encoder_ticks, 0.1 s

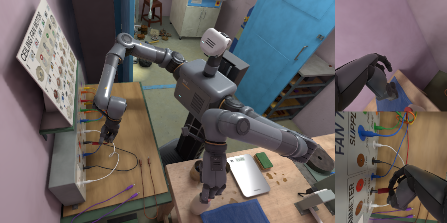R joints 101 56 -100 91 -84 58 21, 624 -59 158, 73 41 -55, -40 -40 -82, 0, tips 16 35 108, 24 50 109, 6 44 65, -13 42 58. L joints 103 105 -70 111 -107 106 -111, 471 387 383, 3 15 -99, -61 -78 -13, 18, tips 18 -22 107, 26 -70 109, 6 -44 75, -13 -40 67. Torso joints 644. Base. Camera 754 423 951, -50 -45 -74, -78 61 16
3203,2682,913,3088,1092,2705,2283,0,16,35,108,24,50,109,6,44,65,-13,42,58,3219,3241,1254,3309,830,3250,786,18,18,-22,107,26,-70,109,6,-44,75,-13,-40,67,644,0,0,2048

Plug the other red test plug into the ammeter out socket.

3201,2682,912,3085,1086,2696,2313,0,18,40,106,24,45,106,6,45,64,-13,43,57,3220,3242,1254,3309,830,3251,786,19,18,-22,107,26,-71,109,6,-44,74,-13,-40,67,644,0,0,2048
